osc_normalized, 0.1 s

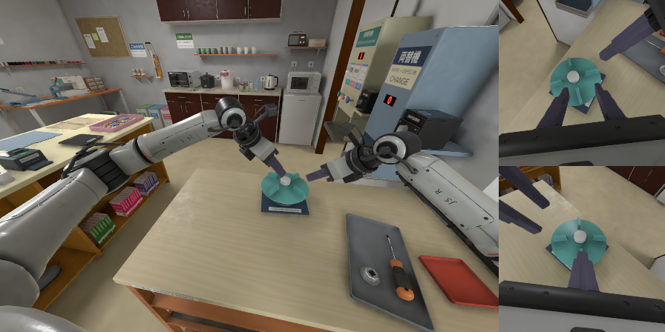R 650 10 183, 41 53 -74, 79 -61 0, 0. L 614 128 214, 50 -34 -80, -60 -80 -4, 56. Base. Camera 152 34 531, 77 32 -56, 38 -92 0

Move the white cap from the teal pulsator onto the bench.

[0.000, 0.000, 0.000, 0.000, 0.000, 0.000, 1.00, 0.119, -0.035, -0.059, 0.003, 0.029, 0.046, 0.12, 0.000, 0.000, 0.000]
